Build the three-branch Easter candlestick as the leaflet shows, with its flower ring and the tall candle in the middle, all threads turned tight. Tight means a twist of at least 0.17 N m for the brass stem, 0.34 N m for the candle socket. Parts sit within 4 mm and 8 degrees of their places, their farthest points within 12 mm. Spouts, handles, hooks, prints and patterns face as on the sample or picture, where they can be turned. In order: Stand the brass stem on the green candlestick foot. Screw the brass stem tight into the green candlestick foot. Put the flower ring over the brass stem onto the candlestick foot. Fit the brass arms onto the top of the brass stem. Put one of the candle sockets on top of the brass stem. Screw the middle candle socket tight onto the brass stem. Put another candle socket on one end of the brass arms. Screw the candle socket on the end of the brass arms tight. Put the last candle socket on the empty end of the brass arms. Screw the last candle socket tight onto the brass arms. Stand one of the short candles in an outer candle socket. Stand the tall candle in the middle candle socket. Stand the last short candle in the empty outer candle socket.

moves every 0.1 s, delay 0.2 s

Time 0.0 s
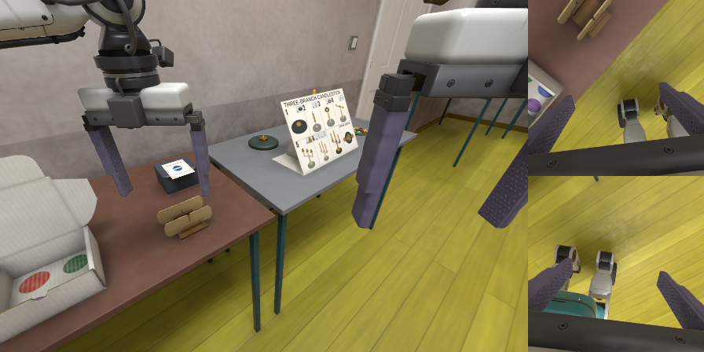C531 R542542294500600500600500500128e605488255 L457559329500600500600500500128e401504279 E500532

hold
R500498500 L500498500
R500493500e500493500 L500493500e500493500
R500486500e500485500 L500486500e500485500
R500481500e500480500 L500481500e500480500
R500476500e499479500 L500477500e501479500
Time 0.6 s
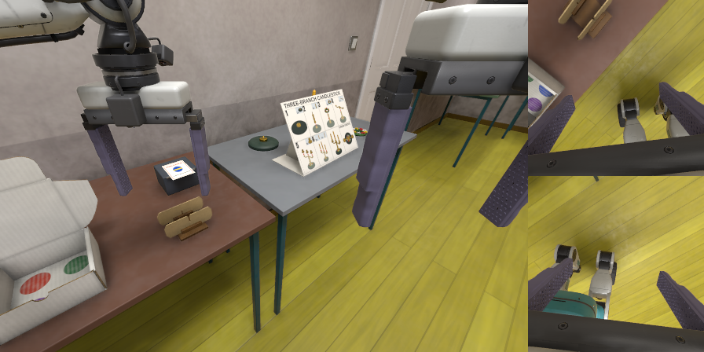C531 R542542294500600500600500500128e605488255 L457558329500600500600500500128e401504279 E500532

R500474500e499479500 L500475500e501479500
R500478500e500480500 L500477500e501479500
R500481500e500480500 L500480500e500480500
R500481500e500480500 L500481500e500480500
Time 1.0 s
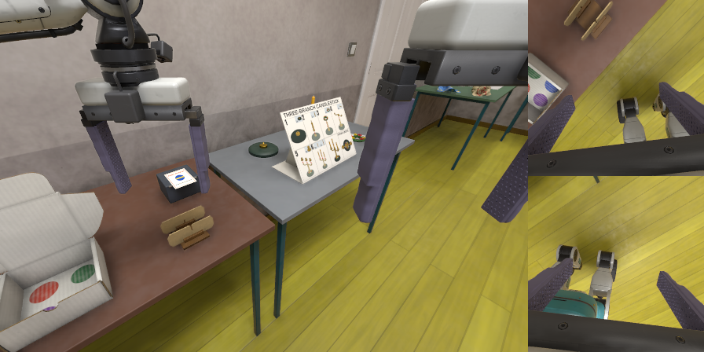C531 R542540294500600500600500500128e605488255 L457557329500600500600500500128e402503279 E500532

R500480500e500480500 L500481500e500480500
R500480500e500480500 L500480500e500480500
R500481500e500480500 L500481500e500481500
R500481500e500480500 L500481500e500481500
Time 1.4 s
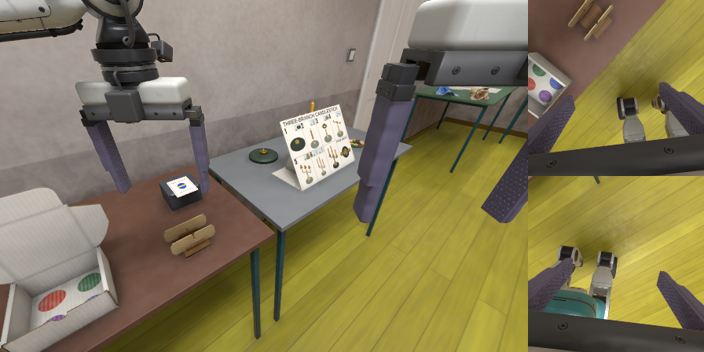C531 R542540294500600500600500500128e605488255 L457557329500600500600500500128e402503279 E500532

R500481500e500481500 L500481500e500481500
R500482500e500481500 L500482500e500481500
R500482500e501481500 L500482500e499481500
R500485500e502481501 L500485500e498482500
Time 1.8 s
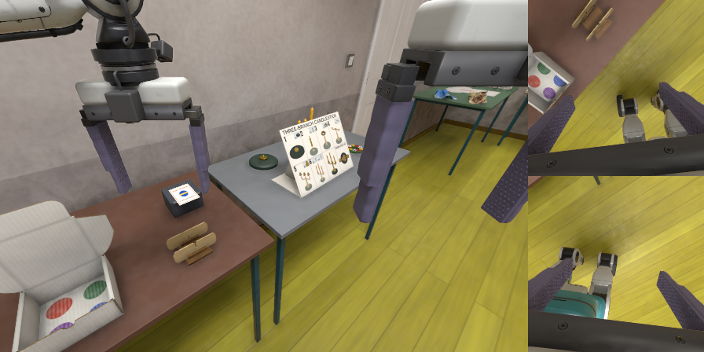C531 R542540294500600500600500500128e605488255 L457557329500600500600500500128e402503279 E500532

R500492500e501487501 L500492500e499488500
hold
hold
hold
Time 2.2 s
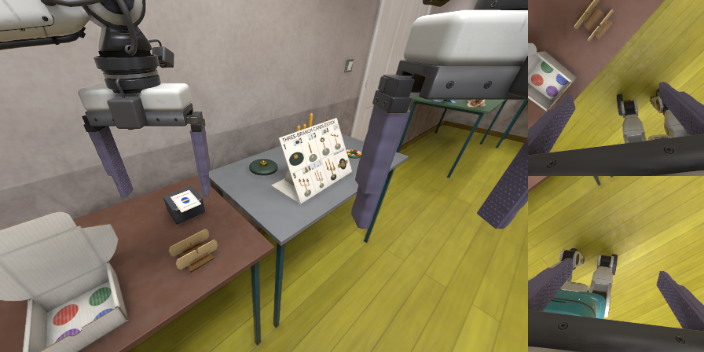C531 R542542294500600500600500500128e605488256 L457559329500600500600500500128e401504279 E500532

hold
hold
B501500498
B504500493
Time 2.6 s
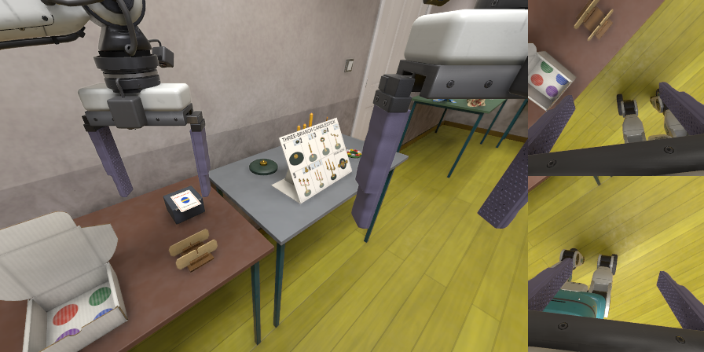C531 R542542294500600500600500500128e605488255 L457559329500600500600500500128e401504279 E500532

B508500485
B513500475
L501500501 B518499466
B522499459
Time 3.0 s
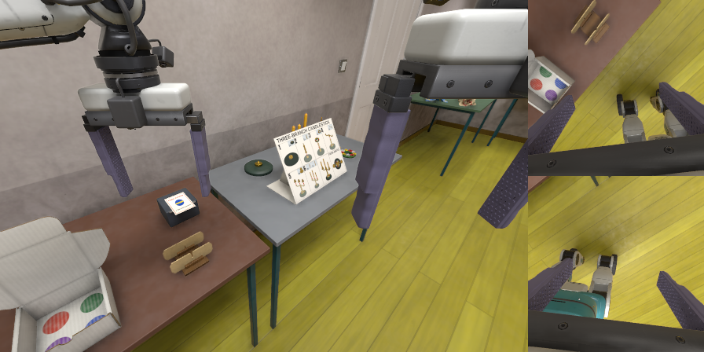C531 R542542294500600500600500500128e605488256 L457559329500600500600500500128e402504279 E500532

R501500500 B526499452
R501500500 B530499445
B533498439
L501500501 B535498433
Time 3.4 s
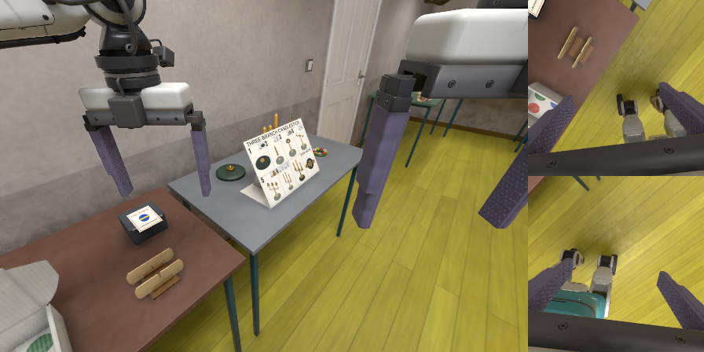C531 R542542294500600500600500500128e605488255 L457559329500600500600500500128e402504280 E500532

R501500500 B538497429
L501500500 B540497425
B541497423
B542497421
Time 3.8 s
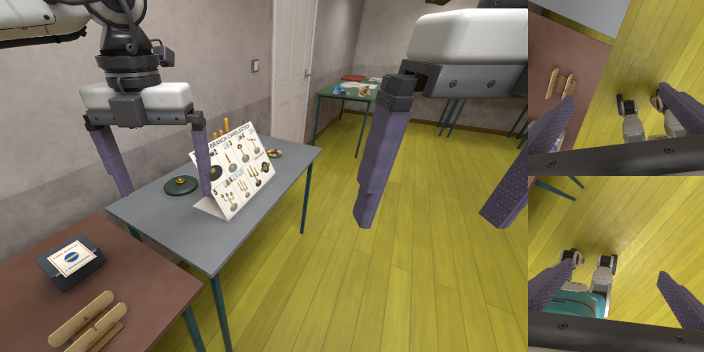C531 R542542294500600500600500500128e606488255 L457559329500600500600500500128e402504280 E500532

B543497420
B542497420
B541497421
B541497423
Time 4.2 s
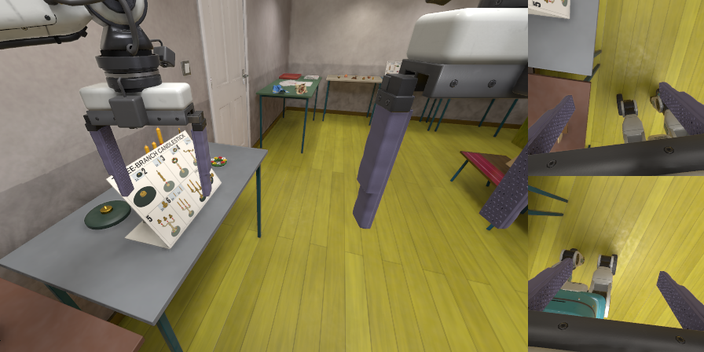C531 R542542294500600500600500500128e606488255 L457559329500600500600500500128e402504279 E500532

B539497427
B537497431
B534498435
B531499441
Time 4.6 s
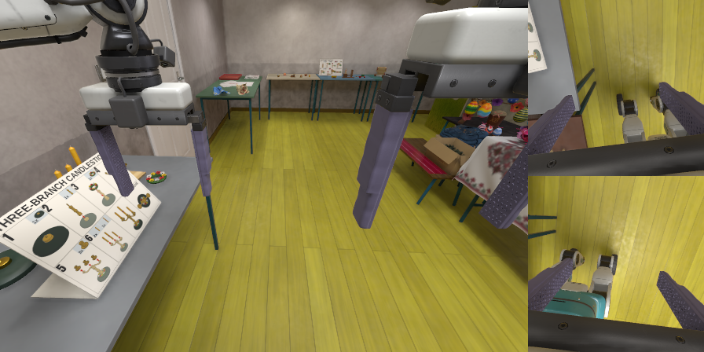C531 R542542294500600500600500500128e606488255 L457559329500600500600500500128e402504279 E500532

B528499448
B525499455
B521499462
B516499469
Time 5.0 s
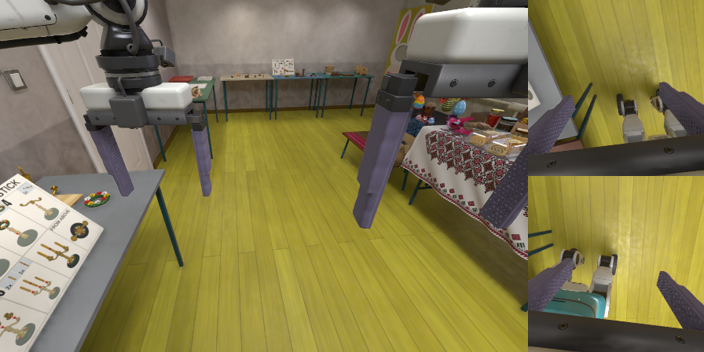C531 R542542294500600500600500500128e605488255 L457559329500600500600500500128e402504279 E500532

L499499499 B511500478
R499499499 B506500487
R498499500 L498500499 B503500496
R499500500 L499500499 B505500502
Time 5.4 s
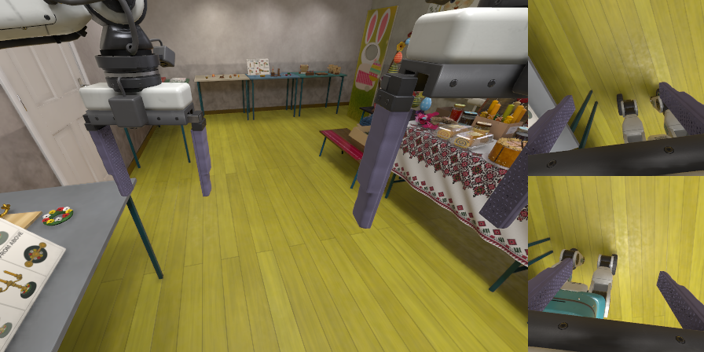C531 R542542294500600500600500500128e605488255 L457559329500600500600500500128e402504279 E500532

B511500505
B518500507
B525500510
B532501513
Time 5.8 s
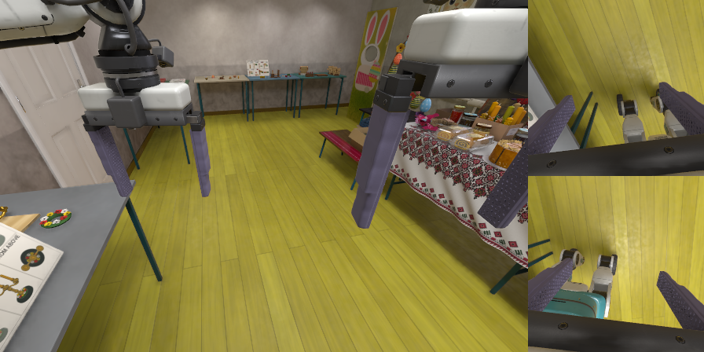C531 R542542294500600500600500500128e605488256 L457559329500600500600500500128e401504280 E500532

B539501516
B545501519
B550501521
B555501523
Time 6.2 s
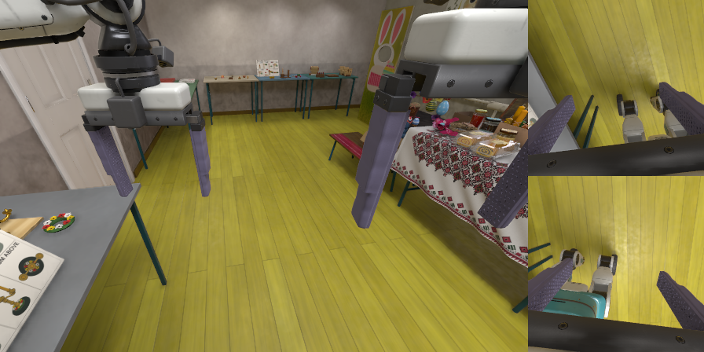C531 R542542294500600500600500500128e605488256 L457559329500600500600500500128e401504279 E500532

L499500500 B559501524
B562501526
B565502528
B568502529
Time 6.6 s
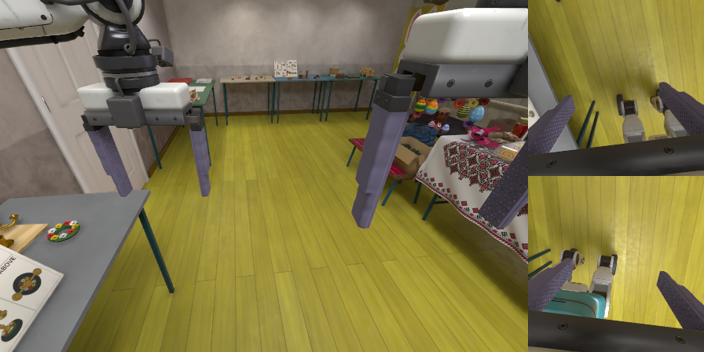C531 R542542294500600500600500500128e605488256 L456559329500600500600500500128e401504279 E500532

B570502529
B570502529
B570502529
B569502529
